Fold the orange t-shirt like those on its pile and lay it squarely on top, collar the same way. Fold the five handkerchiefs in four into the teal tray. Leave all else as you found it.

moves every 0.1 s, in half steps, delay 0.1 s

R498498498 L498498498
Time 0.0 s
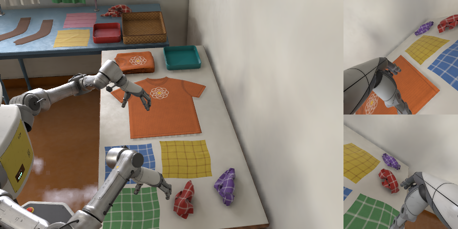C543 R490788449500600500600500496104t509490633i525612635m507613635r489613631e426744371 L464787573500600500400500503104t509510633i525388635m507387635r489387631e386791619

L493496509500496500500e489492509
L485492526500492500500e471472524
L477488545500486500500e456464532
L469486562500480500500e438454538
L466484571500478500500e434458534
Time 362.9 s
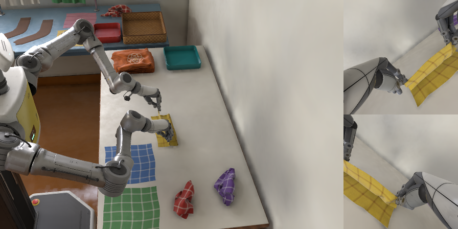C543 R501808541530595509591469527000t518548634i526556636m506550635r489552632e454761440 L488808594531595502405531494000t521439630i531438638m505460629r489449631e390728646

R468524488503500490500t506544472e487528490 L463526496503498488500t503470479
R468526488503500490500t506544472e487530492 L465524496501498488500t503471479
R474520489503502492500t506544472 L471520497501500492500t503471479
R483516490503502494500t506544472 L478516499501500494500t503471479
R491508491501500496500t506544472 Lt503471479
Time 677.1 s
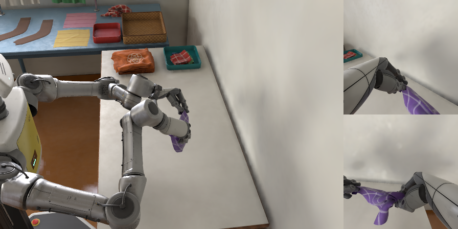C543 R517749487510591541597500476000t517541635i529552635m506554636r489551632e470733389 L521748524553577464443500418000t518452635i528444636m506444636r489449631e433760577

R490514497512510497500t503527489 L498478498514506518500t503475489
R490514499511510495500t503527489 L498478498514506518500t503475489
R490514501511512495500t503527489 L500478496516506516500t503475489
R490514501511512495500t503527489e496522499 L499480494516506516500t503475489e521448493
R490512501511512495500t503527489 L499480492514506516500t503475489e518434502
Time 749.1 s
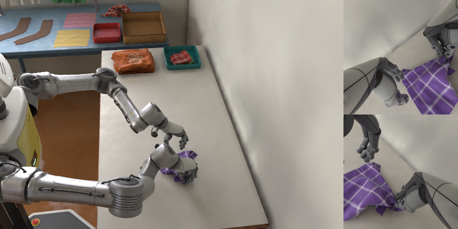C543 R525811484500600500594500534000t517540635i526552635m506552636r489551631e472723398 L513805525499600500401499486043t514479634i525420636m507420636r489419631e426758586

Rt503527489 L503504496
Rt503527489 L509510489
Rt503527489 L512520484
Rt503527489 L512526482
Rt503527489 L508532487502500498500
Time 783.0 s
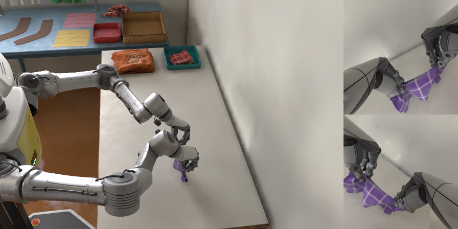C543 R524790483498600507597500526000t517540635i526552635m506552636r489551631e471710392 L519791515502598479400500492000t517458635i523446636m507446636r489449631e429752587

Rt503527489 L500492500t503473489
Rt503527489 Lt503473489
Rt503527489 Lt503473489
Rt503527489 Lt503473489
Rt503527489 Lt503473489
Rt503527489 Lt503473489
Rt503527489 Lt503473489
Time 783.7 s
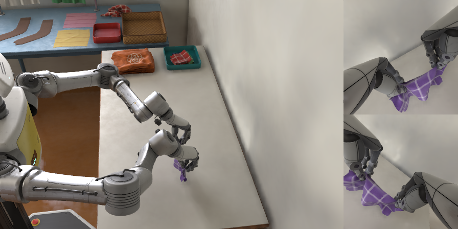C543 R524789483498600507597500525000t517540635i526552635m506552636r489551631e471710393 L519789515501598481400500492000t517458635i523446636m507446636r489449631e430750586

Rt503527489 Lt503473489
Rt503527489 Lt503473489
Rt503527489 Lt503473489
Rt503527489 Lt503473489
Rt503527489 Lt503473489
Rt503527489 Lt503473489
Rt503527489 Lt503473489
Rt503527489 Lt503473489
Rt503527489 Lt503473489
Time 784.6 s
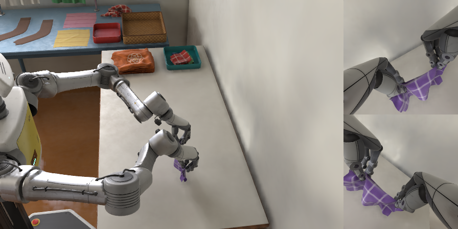C543 R524789483498600507597500525000t517540635i526552635m506552636r489551631e471710393 L519789515501598481400500492000t517459635i523446636m507446636r489449631e430750586

Rt503527489 Lt503473489
Rt503527489 Lt503473489
Rt503527489 Lt503473489
Rt503527489 Lt503473489
Rt503527489 Lt503473489
Rt503527489 Lt503473489
Rt503527489 Lt503473489
Rt503527489 Lt503473489
Rt503527489 Lt503473489
Rt503527489 Lt503473489
Rt503527489 Lt503473489
Rt503527489 Lt503473489
Rt503527489 Lt503473489
Rt503527489 Lt503473489
Rt503527489 Lt503473489
Rt503527489 Lt503473489
Rt503527489 Lt503473489
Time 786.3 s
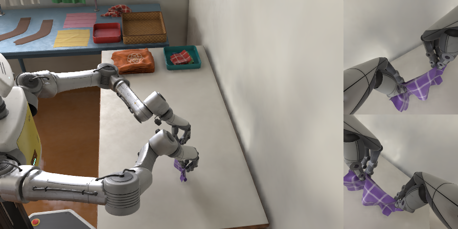C543 R524789483498600507597500525000t517540635i526552635m506552636r489551631e471710393 L519789515501598481400500492000t517459635i523446636m507446636r489449631e430750586

Rt503527489 Lt503473489
Rt503527489 Lt503473489
Rt503527489 Lt503473489
Rt503527489 Lt503473489
Rt503527489 Lt503473489
Rt503527489 Lt503473489
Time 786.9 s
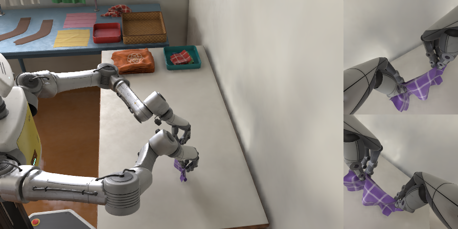C543 R524789483498600507597500525000t517540635i526552635m506552636r489551631e471710393 L519789515501598481400500492000t517459635i523446636m507446636r489449631e430750586

Rt503527489 Lt503473489
Rt503527489 Lt503473489
Rt503527489 Lt503473489
Rt503527489 Lt503473489
Rt503527489 Lt503473489
Rt503527489 Lt503473489
Rt503527489 Lt503473489
Rt503527489 Lt503473489
Rt503527489 Lt503473489
Rt503527489 Lt503473489
Rt503527489 Lt503473489
Rt503527489 Lt503473489
Rt503527489 Lt503473489
Rt503527489 Lt503473489
Rt503527489 Lt503473489
Rt503527489 Lt503473489
Rt503527489 Lt503473489
Rt503527489 Lt503473489
Rt503527489 Lt503473489
Rt503527489 Lt503473489
Rt503527489 Lt503473489
Rt503527489 Lt503473489
Rt503527489 Lt503473489
Rt503527489 Lt503473489
Rt503527489 Lt503473489
Rt503527489 Lt503473489
Rt503527489 Lt503473489
Rt503527489 Lt503473489
Rt503527489 Lt503473489
Rt503527489 Lt503473489
Rt503527489 Lt503473489
Rt503527489 Lt503473489
Rt503527489 Lt503473489
Rt503527489 Lt503473489
Rt503527489 Lt503473489
Rt503527489 Lt503473489
Rt503527489 Lt503473489
Rt503527489 Lt503473489
Rt503527489 Lt503473489
Rt503527489 Lt503473489
Rt503527489 Lt503473489
R494498497500498500500t503527489 L494498499502502500500t503473489
R486498498498494500500t503527489 L486498500506506499500t503473489
R478498499498490498500t503527489 L478496499510510499500t503473489
R470498500498486498500t503527489 L470496500512512499500t503473489
R466498498496482499500t503527489 L468496498514514500500t503473489
R464498500496482499500t503527489 L466498498514516500500t503473489
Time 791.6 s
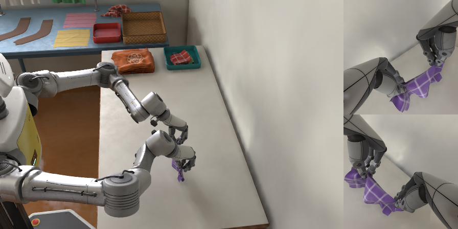C543 R520789483499600505595500532000t517540635i526552635m506552636r489551631e470709391 L515789515501599487400501498000t517459635i523446636m507446636r489449631e429749588

R466498500498484500500t503527489 L466498500514516500500t503473489
R466500498498486500500t503527489e497492494 L466498500514514500500t503473489
R464500498496488499500t503527489 L466496498516510498500t503473489
R464500498496490499500t503527489i495487494 L466498498516508498500t503473489
R466498498498490498500t503527489 L466500500514508498500t503473489e500486504
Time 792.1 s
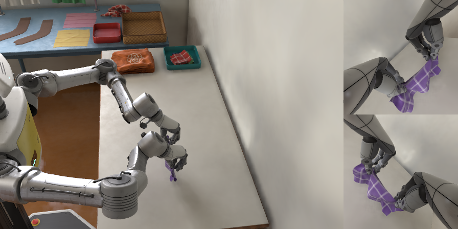C543 R511789483499600502589500545000t517540635i526552635m506552636r489551631e470707388 L506789515501600501401501511000t517459635i523446636m507446636r489449631e428747590

R466500498498490500500t503527489 L466500500514508498500t503473489e500486504
R468500498498492500500t503527489i494489495 L468500500512506501500t503473489
R473500497498494498500t503527489 L474500499510504501500t503473489
R482500498498496500500t503527489 L484498500508504499500t503473489
R492500497498498500500t503526489 L492498501t503473489
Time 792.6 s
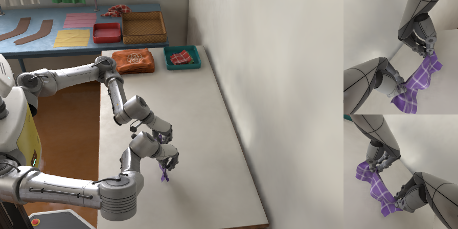C543 R503790484500600500586499552000t517541635i527552635m506552636r489551631e469707387 L498790515503599512401501517000t517459635i523446636m507446636r489449631e427745591

R498498498t503526490 Lt503473489
Rt503526490 Lt503473489
Rt503526490 Lt503473489
Rt503526490i494486494 Lt503473489
Rt503526490 Lt503473489
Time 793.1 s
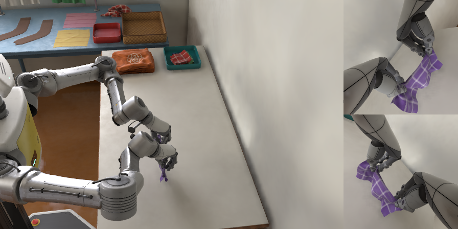C543 R502790484500600500585500552000t517542635i527553636m506553636r489551631e469707387 L498790515503599514402501518000t517458635i523446636m507446636r489449631e427745591

Rt503525489 Lt503473489
Rt503525489i497484493 Lt503473489
Rt503526489 Lt503473489
Rt503526489 Lt503473489
Rt503526489 Lt503473489
Rt503526489 Lt503473489
Rt503526489 Lt503473489
Rt503526489 Lt503473489
Rt503526489 Lt503473489
Rt503526489 Lt503473489
Rt503526489 Lt503473489
Rt503526489 Lt503473489
Rt503526489 Lt503473489
Rt503526489 Lt503473489
Rt503526489 Lt503473489
Rt503526489 Lt503473489
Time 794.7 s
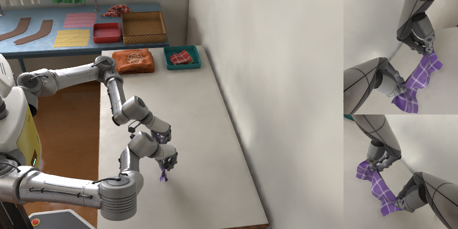C543 R502790484500600500585500552000t517542635i521555636m506553636r489551631e469707387 L498790515503599514402501518000t517459635i523446636m507446636r489449631e427745591

Rt503526489 Lt503473489
Rt503526489 Lt503473489
Rt503526489 Lt503473489
Rt503526489 Lt503473489
Rt503526489 Lt503473489
Rt503526489 Lt503473489
Rt503526489 Lt503473489
Rt503526489 Lt503473489
Rt503526489 Lt503473489
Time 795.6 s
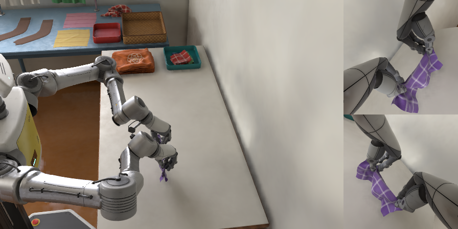C543 R502790484500600500585500552000t517542635i521555636m506553636r489551631e469707387 L498790515503599514402501518000t517459635i523446636m507446636r489449631e427745591

Rt503526489 Lt503473489
Rt503526489 Lt503473489
Rt503526489 Lt503473489
Rt503526489 Lt503473489
Rt503526489 Lt503473489
Rt503526489 Lt503473489
Rt503526489 Lt503473489
Rt503526489 Lt503473489
Rt503526489 Lt503473489
Rt503526489 Lt503473489
Rt503526489 Lt503473489
R502504498t503526489 L500504500t503473489
R504510498t503526489 L504512498t503473489
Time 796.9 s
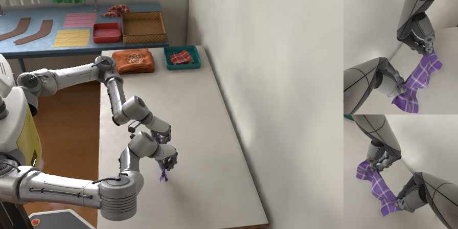C543 R502790484500600500585500552000t517542635i521555636m506553636r489551631e469707387 L498790515503599514402501518000t517458635i523446636m507446636r489449631e427745591

R509518495t503526489 L510518497500500502500t503473489
R513522494500502500500t503526489 L514520496t503473489
R517522494t503526489 L516520496t503473489
R519518492t503526489 L517520494500500502500t503473489
R519516490500500502500t503526489 L519518492t503473489
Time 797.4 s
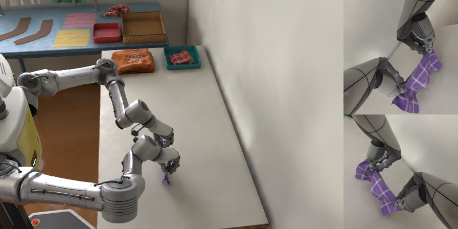C543 R505795483500600500586500551000t517542635i520555636m506553636r489551631e470711387 L501795515502599514402499518000t517458635i523446636m507446636r489449631e428747589

R521516487t503526489e500504504 L521516491t503473489
R523516487t503526489e501502506 L523514489500500500500t503473489
R523514489498500500500t503526489e503508506 L523514491500500502500t503473489
R523512489498500502500t503526489 L523512491t503473489
R525514489498500502500t503526489 L523514489500500502500t503473489
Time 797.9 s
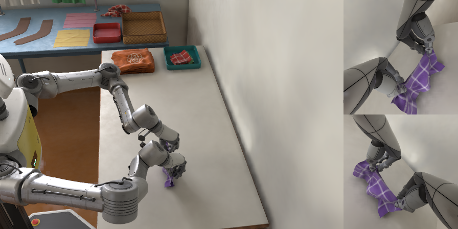C543 R511799480498600499586502551000t517542635i520555636m506553636r489551631e470712388 L507800512500599514402497518000t517458635i523446636m507446636r489449631e432750584

R525516489498500502500t503526489 L523516491502500502500t503473489
R523514489498500502500t503526489 L523514491502500502500t503473489
R523514491t503526489 L523512493500500502500t503473489
R523514491498500502500t503526490 L523512493500500502500t503473489
R525514491t503526490 L524514495500500502500t503473489
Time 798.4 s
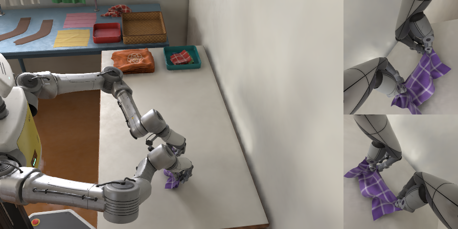C543 R518804478496600498586505551000t517542635i520555636m506553636r489551631e471715389 L514804510497599515402494518000t517458635i523446636m507446636r489449631e436751578

R525512493498500502500t503526489 L524514495500500502500t503473489
R525512493t503526489 L526514495500500502500t503473489
R525512493498500500500t503526489 L526512495t503473489
R524514495t503526489 L524512495500502502500t503473489
R524512495498500502500t503526489e505504528 L524512497t503473489
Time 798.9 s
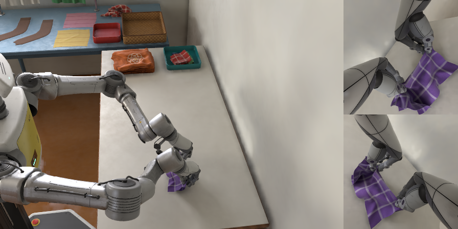C543 R525808476493600496585508551000t517542635i520555636m506553636r489551631e471716392 L521808508494599515402492518000t517458635i523446636m507446636r489449631e439752572

R526512495t503526489 L524512497500500502500t503473489
R526512497498500500500t503526489 L524512499t503473489
R526512497498500500500t503526489 L526514499t503473489
R526512497498500502500t503526489 L526512501500500502500t503473489
R526512497t503526489 L524510499t503473489
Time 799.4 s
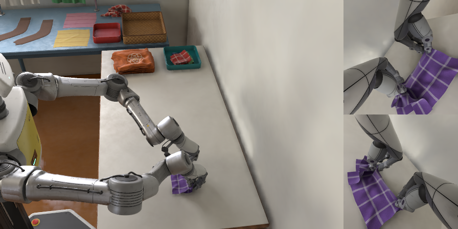C543 R533812476491599495585510551000t517542635i520555636m506553636r489551631e472718398 L528812507492598516402489518000t517458635i523446636m507446636r489449631e442752566

R524510497t503526489 L524510499t503473489
R520508498498500500500t503526490 L522508499500500500500t503473489
R516506498t503526489 L516506500t503473489e511494478
R508504499t503526489 L508502501500500500500t503473489e508496485
Rt503526489 Lt503473489e503500492
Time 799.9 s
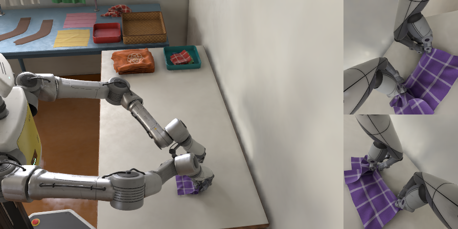C543 R539815475489599494585512551000t517542635i520555636m506553636r489551631e473720403 L534815507490598516402487518000t517458635i523446636m507446636r489449631e445752560

Rt503526489 Lt503473489
Rt503526490 Lt503473489
Rt503525490 Lt503473489
R500498498t502519492i502487495m500496497r500504501 L500498502t502479492i500511496m499504498r500495501
R504498500500502500500t499501497i504503499m501511499r499513501 L504498503t499499497i503493500m499489500r500484502
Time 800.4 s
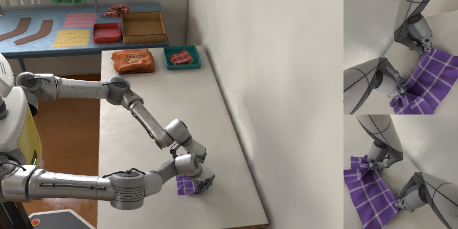C543 R539815475490599494585512551000t517542635i521555636m506553636r489551631e473721403 L535815507490598516402487518000t517458635i523446636m507446636r489449631e445752560

R508498501500504498500t497484499i503520501m501522500r500524501 L509498505500500498500t497517499i502477500m499474501r500474501
R512498501t497479500i500523501m500527501r500527501 L513498506t496523499i501474500m499478500r500475499
R514496502502502498500t497479501i500522500m500517500r500517499 L515498508498500496500t496522500i499478499m500483499
R514496502502502498500t498490500i500510499m500508499 L515496508496500497500t498510500i499491499
R514498502501502496500t500497500e503508522 L513498508
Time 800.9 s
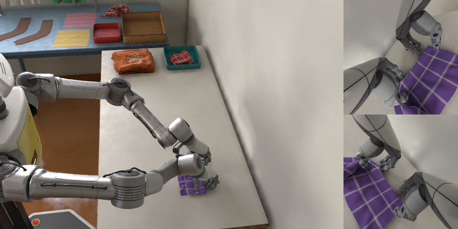C543 R543815476490599495586511549041t514522634i525579636m506579636r489580632e473722405 L539815509492599514402489518043t514479634i525419635m506421635r489419631e446752558

R517496504501504496500e501510522 L515496508496500497500m500499500
R516496502e500516520 L517496508t500499500
R516496500502502498500e500514518 L515496510496498499500
R514496500501502496500 L513496508496500499500
R510496501501504496500 L513496506496500497500
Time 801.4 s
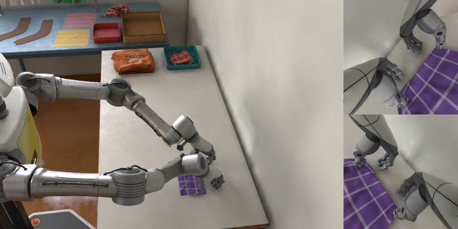C543 R549815476493600496588508547044t514521634i525581636m507581635r488581631e473723409 L544815512493599510402491518045t514480634i525418635m507419635r489418631e446752557

R508494499 L509494507496500497500
R506492499502502498500 L505492505496502497500
R504486500502502498500 L503488506494502497500
R504484498500504496500 L503484506494502499500
R502480498 L503480506494502499500
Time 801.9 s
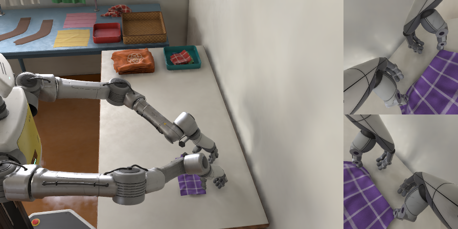C543 R552813476495600498589506545044t514521634i525581636m507581635r488581631e473724409 L546814513495600506402494519045t514480634i525418635m507419635r489418631e446751558

R500478498502502498500 L502476504494502499500
R498478496502502498500 L499478504496502499500
R498482496502502498500 L498482502496502499500
R498488498 L498488500
hold
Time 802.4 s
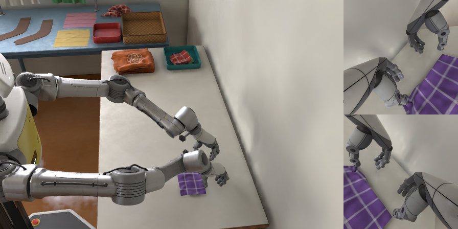C543 R553808476497600499590503543044t514521634i525581636m507581635r488581631e473721407 L547809514497600501402496522045t514480634i525418635m507419635r489418631e446750561

hold
R495494495 L494496497500506500500
R493488489 L491492493500514498500
R492480483500500498500 L489488489500520498500
R489478479 L484488486500524498500
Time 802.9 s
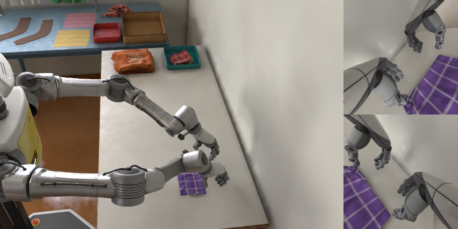C543 R552807474497600499590503543044t514521634i525581636m507581635r488581631e473720406 L547808513497600501404497528045t514480634i525418635m507419635r489418631e445749562

R489478477 L484486484498526498500
R489478479502498500500 L486488484498528498500
R489478479502498498500e498484482 L486490486498528498500
R487480479 L486492486498526500500
R486478482 L486492488500526500500
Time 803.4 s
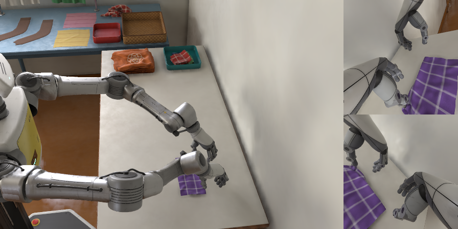C543 R550801469499600499590501544044t514521634i525581636m507581635r488581631e472715398 L543805509499600501414499552045t514480634i525418635m507419635r489418631e445747564

R486478482500498500500 L488492485500528498500e507488491
R486478482 L488494485498528498500
R486480482 L488496487498526500500
R486480484502498500500 L486498486500526500500
R486480484 L488500485500526500500
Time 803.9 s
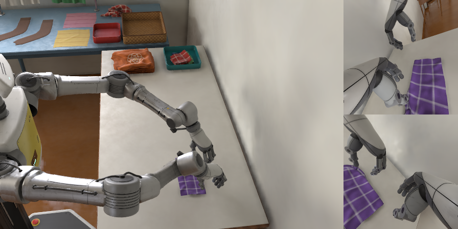C543 R547795464500600500589500545044t514521634i525581636m507581635r488581631e470709389 L540804504501600500433500574045t514480634i525418635m507419635r489418631e446745563

R484480484500498500500 L488500487500526502500
R482478486 L488500487500528500500
R482478486 L488502487500528500500
R482480486500498500500 L490502487500526500500
R480482486 L490502485500526500500
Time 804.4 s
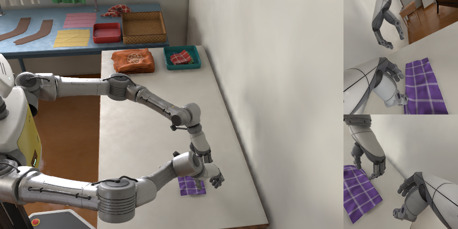C543 R543791460500600500589500546044t514521634i525581636m507581635r488581631e468706384 L538805501500600500452500587045t514480634i525418635m507419635r489418631e447745559

R480480484 L488504487500526502500
R478480487500498500500 L489504489500526502500
R478480489e493480491 L489506489500528500500
R476480489e493478493 L488514487500528500500
R476480489498498502500e493486489 L489524489502524500500
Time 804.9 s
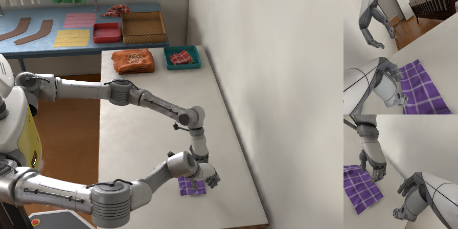C543 R538785456501600500588499547044t514521634i525581636m507581635r488581631e465700377 L536808497500600500479500598045t514480634i525418635m507419635r489418631e451745548

R476482489e492490487 L491532491502518500500
R476482489500498500500e493488489 L494532497500512500500
R479484493 L494526501
R483488496500498500500 L494520501
R488492499 L494510501
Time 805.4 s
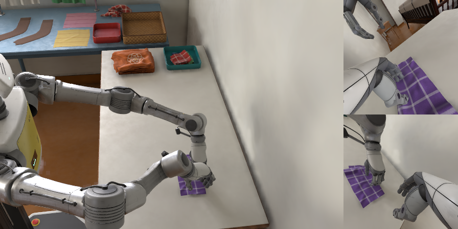C543 R533781453500600500587500549044t514521634i525581636m507581635r488581631e462697373 L536816496500600500488500599045t514480634i525418635m507419635r489418631e452747539

hold
hold
L492496503
hold
hold
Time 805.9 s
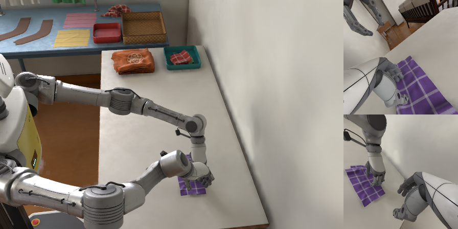C543 R532781453500600500587500549044t514521634i525581636m507581635r488581631e462696372 L536817496500600500488500599045t514480634i525418635m507419635r489418631e452748538

hold
hold
L492496501
L490496501
L490496501
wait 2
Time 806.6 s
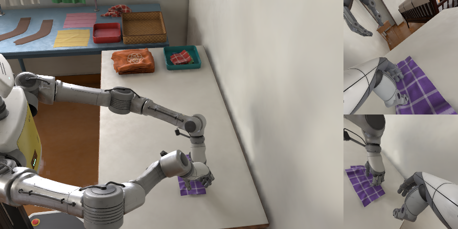C543 R532781453500600500587500549044t514521634i525581636m507581635r488581631e462696372 L535817496500600500488500599045t514480634i525418635m507419635r489418631e452748540

hold
L494500501
L494502501
L494504501
L494504501
L492506503
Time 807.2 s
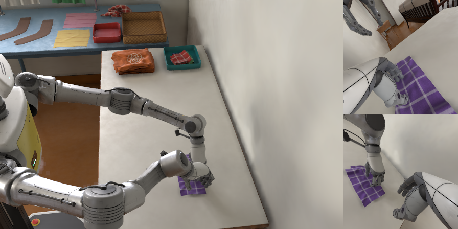C543 R532781453500600500587500549044t514521634i525581636m507581635r488581631e462696372 L535818496500600500488500599045t514480634i525419635m507419635r489418631e452749539

Li500500501
Lm500500501
L494506501
hold
hold
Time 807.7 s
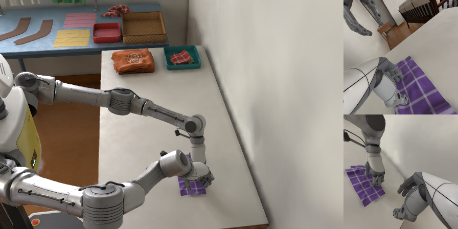C543 R532781453500600500587500549044t514521634i525581636m507581635r488581631e462697372 L535818496500600500488500599045t514480634i525419636m507419635r489418631e452749538

Lt500499500i500502500m500501500r500501500
Lt501495500i500505500m500505500r500505500
hold
L492506503t501495500i500506500m500505500r500505500
L492504503t501495500i500506500m500505500r500505500
Li500506500m500505500r500505500
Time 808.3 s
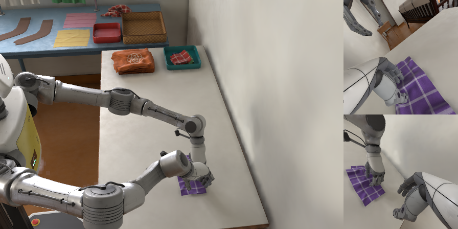C543 R532781453500600500587500549044t514521634i525581636m507581635r488581631e462697372 L535818496500600500488500599036t514476634i525423636m507425635r489424631e452749538

Lt501496500i500506500m500505500r500505500
Lt501496500i500506500m500505500r500505500
Lt501495500i500506500m500505500r500505500
L495506505t501495500i500506500m500505500r500505500
Lt501495500i500506500m500505500r500505500
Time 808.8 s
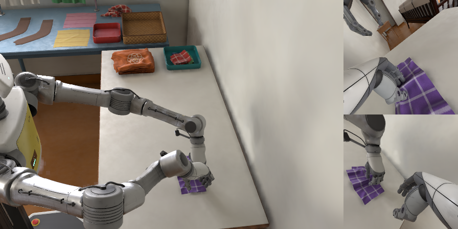C543 R532781453500600500587500549044t514521634i525581636m507581635r488581631e462697372 L535818496500600500488500599022t515470634i525431636m507432635r489432631e452749539

Lt501495500i500506500m500505500r500505500
L492504503t501495500i500506500m500505500r500505500
Lt501495500i500507500m500505500r500505500
Lt501495500i500507500m500505500r500505500
Lt501495500i500507499m500505500r500506500
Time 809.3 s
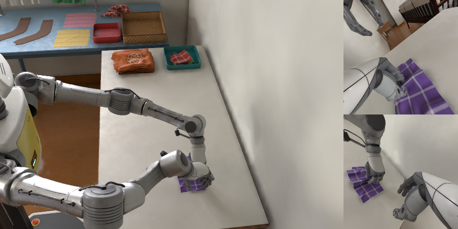C543 R532781453500600500587500549044t514521634i525581636m507581635r488581631e462697372 L535818496500600500488500599007t516463634i525440636m507440636r489439632e452749538

Lt501495500i500507499m500506500r500506500
Lt501495500i500506499m500506500r500506500
L494506503t501494500m500506500r500505500
Lt501495499i499504499m500502499
L492506503t501489497i498507498m499504498
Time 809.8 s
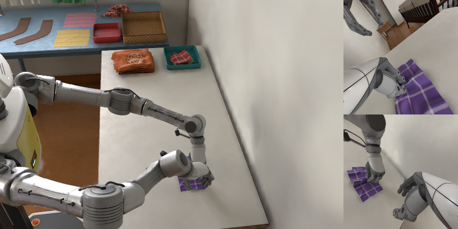C543 R532781453500600500587500549044t514521634i525581636m507581635r488581631e462697372 L535818496500600500488500599000t517461636i526445636m507445637r489448632e452748538

Lt502486496i497509497m499506497
L494504503t502486496
Lt502486496
Lt502486496
Lt502486496
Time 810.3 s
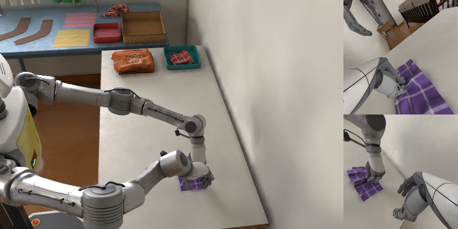C543 R532781453500600500587500549044t514521634i525581636m507581635r488581631e462697372 L535818496500600500488500599000t517461636i525446636m506446636r489449632e452748538

Lt502486496
Lt502486496
L492506503t502486496
Lt502486496
L492504503t502486496
Lt502486496
Lt502486496
L494506503t502486496
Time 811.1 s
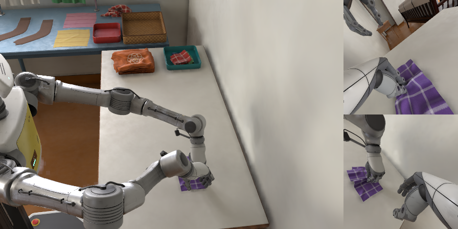C543 R532781453500600500587500549044t514521634i525581636m507581635r488581631e462697372 L535818496500600500488500599000t517461636i525446636m506446636r489449632e452749539

Lt502486496
Lt502486496
L492504503t502486496
Lt502486496
Lt502486496
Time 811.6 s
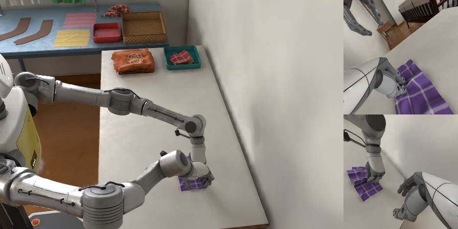C543 R532781453500600500587500549044t514521634i525581636m507581635r488581631e462697372 L535818496500600501488500599000t517461636i525446636m506446636r489449632e452748538

Lt502486496
Lt502486496
Lt502485495i498508497
Lt503478492i497512495m500508496
Lt503472489i496515494m499509495
Lt503472489
Lt503472489
L494498503t503472489
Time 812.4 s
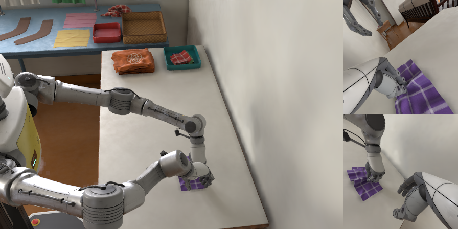C543 R532781453500600500587500549044t514521634i525581636m507581635r488581631e462697372 L535818496500600500488500599000t517460635i527448635m505446636r489449632e452749539

L494488501t503472489
L494476501t503473489
L492464503500502500500t503473489
L492460503t503473489
L492462501t503473489
